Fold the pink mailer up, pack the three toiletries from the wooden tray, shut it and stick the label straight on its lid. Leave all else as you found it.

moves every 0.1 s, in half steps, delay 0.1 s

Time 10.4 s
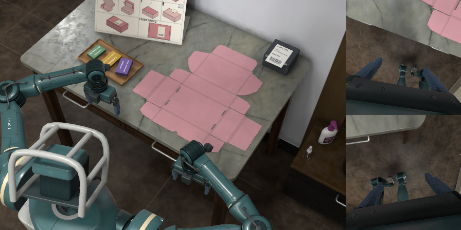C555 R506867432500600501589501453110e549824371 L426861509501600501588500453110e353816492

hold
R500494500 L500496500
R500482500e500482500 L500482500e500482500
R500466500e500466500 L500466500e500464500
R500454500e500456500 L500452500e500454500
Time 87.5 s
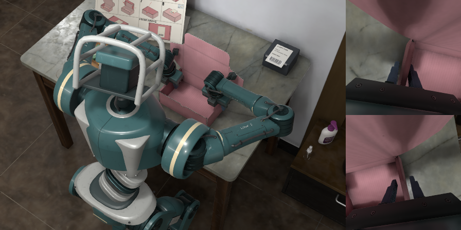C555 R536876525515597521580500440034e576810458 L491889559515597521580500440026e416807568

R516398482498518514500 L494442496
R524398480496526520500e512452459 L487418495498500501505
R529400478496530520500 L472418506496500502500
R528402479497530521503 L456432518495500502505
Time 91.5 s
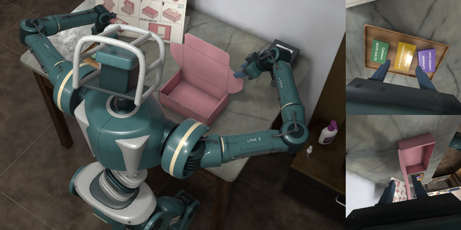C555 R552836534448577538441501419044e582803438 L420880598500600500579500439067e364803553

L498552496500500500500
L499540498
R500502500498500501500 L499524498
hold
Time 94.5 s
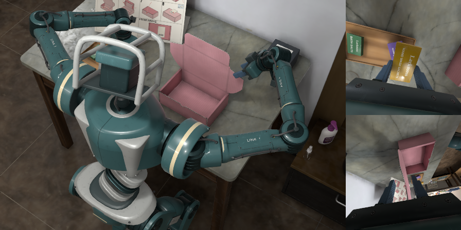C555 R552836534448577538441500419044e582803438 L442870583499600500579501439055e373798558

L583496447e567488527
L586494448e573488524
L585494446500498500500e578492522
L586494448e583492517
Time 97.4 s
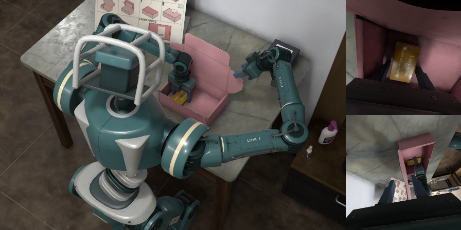C555 R552836534448577538441500419044e582802438 L500893546500600500581500441066e433808564

L500434500
L498412501
L495408502500502500503
L484424509500510500500e471452504
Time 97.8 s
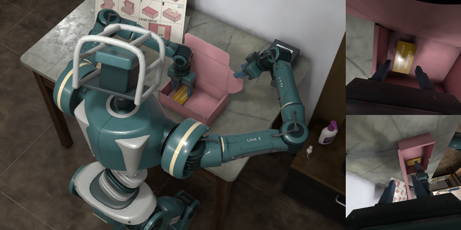C555 R552836534448577538441500419044e582802438 L500881546500600500581500441066e430802565

Re499494498 L469446519500518500506e463466506
L452472531499526503500e445484510
L439494541498532501503e436496509
L432506544500536500500
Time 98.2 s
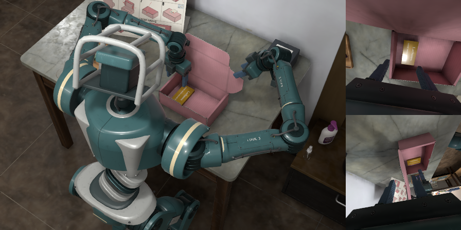C555 R552836534448577538441500419044e582802438 L495869549500600500575500433072e422795566

L432506544500538500504
L432506544500536500500
L432508544500536500503
L430508545501538502500
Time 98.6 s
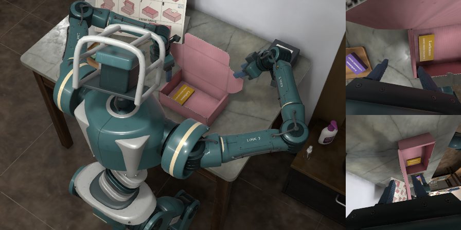C555 R552836534448577538441500419044e582802438 L481870558500600500554500416079e406796567

L431506542499538503504e434502491
L431506542498538501500e437500487
L432506544500536500503e438502484
L432506544500536500500e439506482
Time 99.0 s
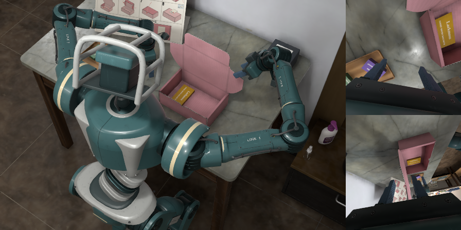C555 R552836534448577538441500419044e582802438 L464871569500600500525500403086e391797565

L432506544500538500504e443506480
L432506544500538500500
L432506544500536500504
L437506540500534500500
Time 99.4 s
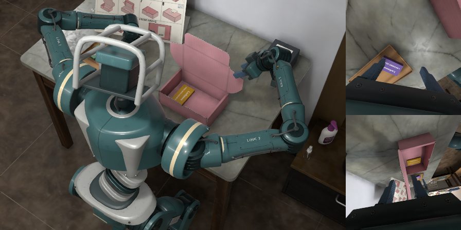C555 R552836534448577538441500419044e582802438 L449873579500600500497500400093e378799561

L446506536500530500500
L462504524501520502500
L480502514501512502500
hold
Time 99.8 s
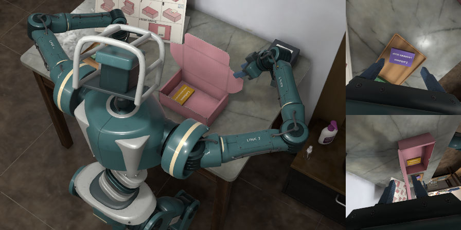C555 R552836534448577538441500419044e582802438 L437874586500600500476500403097e370800557

L498500501
hold
hold
L502530499
L506562499
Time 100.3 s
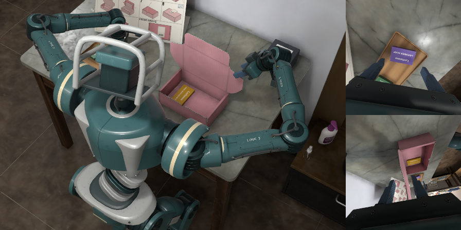C555 R552836534448577538441500419044e582802438 L436874587500600500474500404097e370800557

L506570499e520510511
L506560499
L503548501
L500540500500500500488
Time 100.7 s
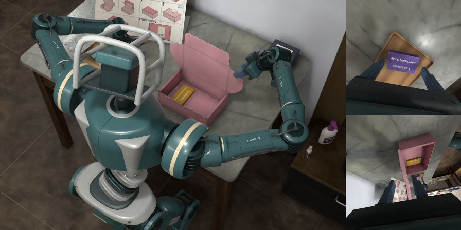C555 R552836534448577538441500419044e582802438 L438887587500600500474500403097e374803559

L500522500
L501508502
hold
hold
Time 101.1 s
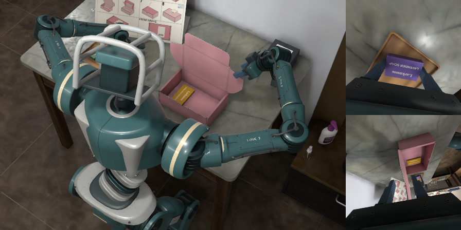C555 R552836534448577538441500419044e582802438 L438893587500600500474500403085e375805560

L500500500500500500490
hold
hold
hold
L500454500
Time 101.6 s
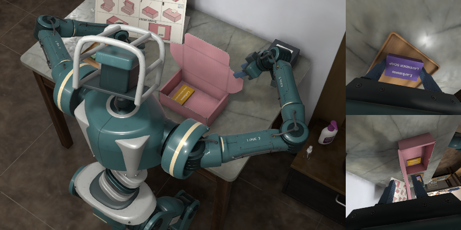C555 R552836534448577538441500419044e582802438 L438893587500600500474500403084e375805560

L504410498
L516400491500502500500
L528422480500504500500
L551448468500506500500e526480513
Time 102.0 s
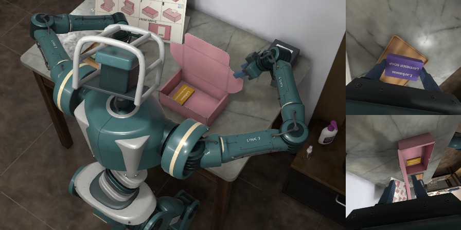C555 R552836534448577538441500419044e582802438 L440876586500600500473500404084e372801558

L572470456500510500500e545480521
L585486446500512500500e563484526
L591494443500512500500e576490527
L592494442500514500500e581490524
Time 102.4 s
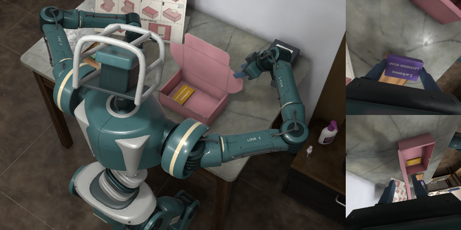C555 R552836534448577538441500419044e582802438 L456870576500600500466500406084e381797562

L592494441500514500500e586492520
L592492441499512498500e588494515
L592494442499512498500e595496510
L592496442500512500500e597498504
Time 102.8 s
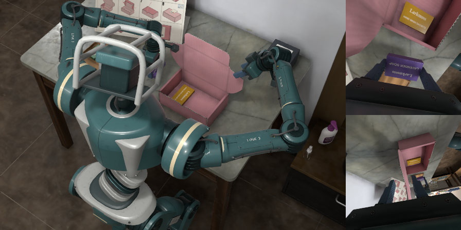C555 R552836534448577538441500419044e582802438 L476869563500600500457500410084e400796567

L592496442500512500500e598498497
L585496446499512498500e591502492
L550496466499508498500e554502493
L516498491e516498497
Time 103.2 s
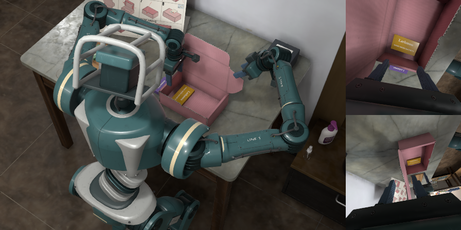C555 R552836534448577538441500419044e582802438 L493868552499600500450500414075e421795567

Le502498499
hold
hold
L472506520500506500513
